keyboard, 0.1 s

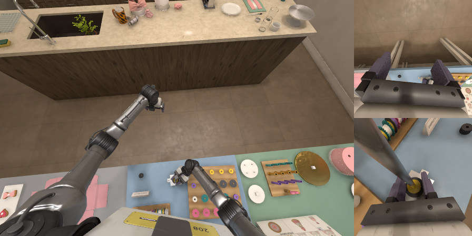R -11 948 -93, -62 55 -56, -67 0 74, 38. L -142 730 353, 0 100 0, 99 0 -15, 94. Base. Camera 1002, 0 93 36, 100 0 0

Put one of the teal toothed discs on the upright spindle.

R> d2 r2 w3 z8
